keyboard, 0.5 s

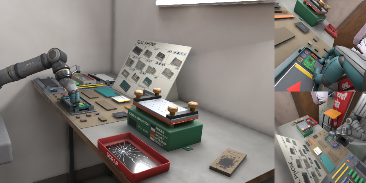R -231 332 951, 13 99 2, 51 -5 -86, 8, tips 14 25 90, 15 53 92, 6 37 59. Base. Camera 353, 1 26 96, 100 -4 0

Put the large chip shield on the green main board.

> z5 thumb 0 -3 0 index 0 4 0 middle 0 0 3
